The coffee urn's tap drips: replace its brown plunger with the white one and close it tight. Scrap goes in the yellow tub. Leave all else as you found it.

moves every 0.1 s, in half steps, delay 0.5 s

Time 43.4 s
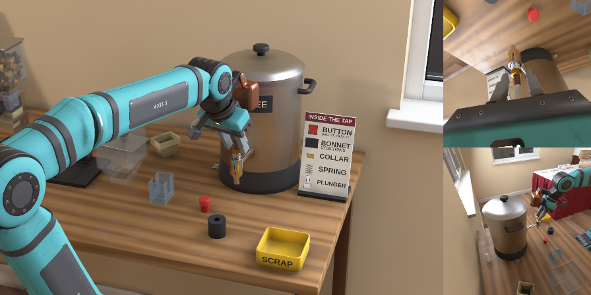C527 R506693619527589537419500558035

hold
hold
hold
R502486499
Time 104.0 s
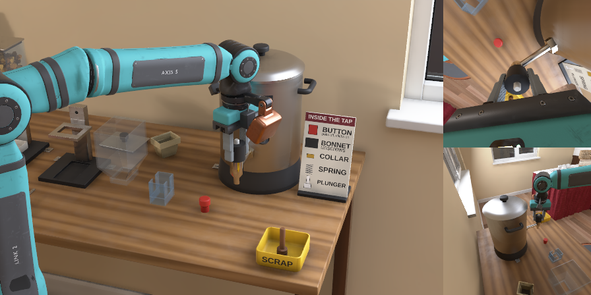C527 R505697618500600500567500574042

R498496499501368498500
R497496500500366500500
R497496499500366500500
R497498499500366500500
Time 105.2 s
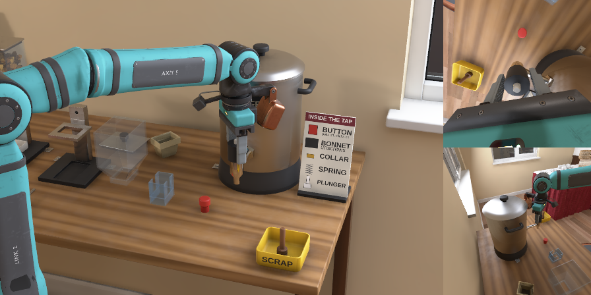C527 R505698618500600499462501592051

R498496498500636500500
R497496499500634500500
R499496498502626499500
R499496499501588499500
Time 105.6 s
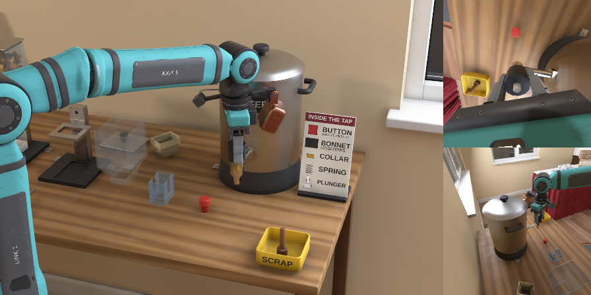C527 R506698618500600500500500600042

R498496499500536500510
R498496499500466500509
R498496499501410498500
R499498497501378498500
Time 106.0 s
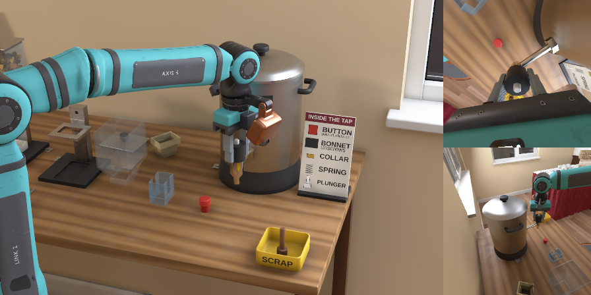C527 R505698618500600500575500566042

R498498496501368498500
R497498497500366500500
R497496499500364500500
R497496499500364500500
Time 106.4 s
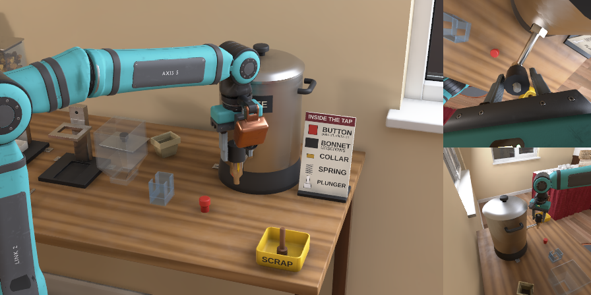C527 R506698618500600500592500540051

R498498498500374500500
R498498498500412500500
R499498498500464500460
R499498497501534498460
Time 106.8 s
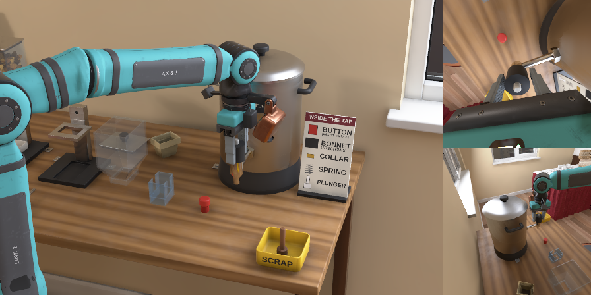C527 R506698617500600500536500593051

R499498497501590498460
R499498497501624498490
R498498498500634500490
R498496498500634500490
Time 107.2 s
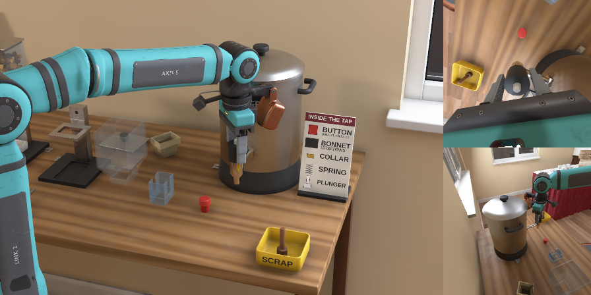C527 R505698618500600500462500593051

R498496498502634500500
R499496498502634499500
R499496498502628499500
R499496499501588499500
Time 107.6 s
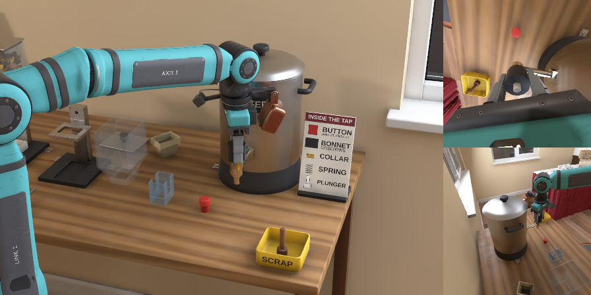C527 R506698618500600500500500600042

R498496499501544498500
hold
hold
hold
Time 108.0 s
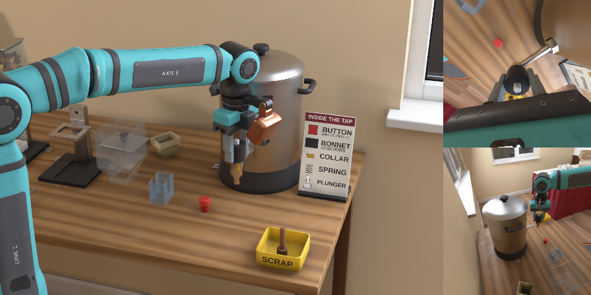C527 R505698618500600500575500567042

hold
hold
hold
hold
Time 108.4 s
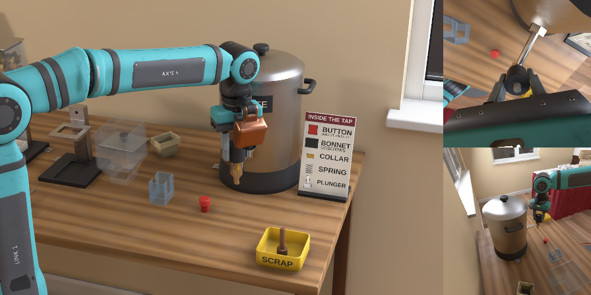C527 R505698618500600500594500533042

R498494499
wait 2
R498494499501454498510
R498494499501406498509
R498494499501374498500
R497498498500368500500
R497498497500366500500
R498498497500366500500
R499498498500366500500
R498498498500374500500
